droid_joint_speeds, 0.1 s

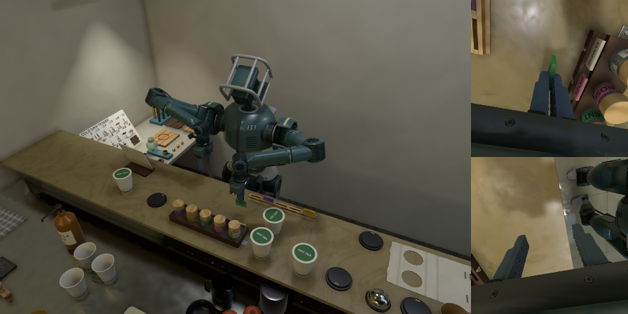R joints 132 39 -113 136 -63 73 -4, 280 -126 111, 0 0 -100, -100 0 0, 60. L joints 117 38 -110 105 -70 84 -28, 436 155 109, -2 0 -100, 100 1 -2, 5. Torso joints 503. Base. Camera 1341 615 1063, -72 -38 -58, -46 89 -2

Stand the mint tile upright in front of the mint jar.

[0.00, -0.01, 0.00, 0.00, 0.00, 0.00, 0.00, 0.45, -0.20, -0.72, 0.14, -0.82, 0.09, 0.06, -0.06, 1.00, 0.001, 0.000, 0.000, 0.00]
